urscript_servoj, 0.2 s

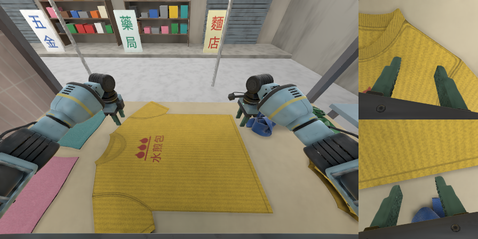R joints 91 30 -51 61 59 -101 -69, 635 -317 872, -1 0 -100, 100 -1 -1, 50. L joints 94 28 -53 56 60 -99 -71, 646 310 870, -1 -1 -100, 100 -1 -1, 50. Torso joints 412. Base. Head 0 45. Camera 192 0 1321, 71 0 -71, 0 -100 0
servoj([1.5968, 0.5308, -0.8857, 1.0683, 1.0274, -1.7648, -1.2035]) # right
rq_move(140) # right
servoj([1.6355, 0.4917, -0.9248, 0.9786, 1.0473, -1.7352, -1.2429]) # left
rq_move(139) # left
set_torso([0.412])
set_base([0.000, 0.000, 0.0000])
set_head([0.0004, 0.7853])

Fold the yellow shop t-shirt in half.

servoj([1.5994, 0.5276, -0.8886, 1.0661, 1.0248, -1.7655, -1.2059]) # right
set_head([0.0004, 0.7863])
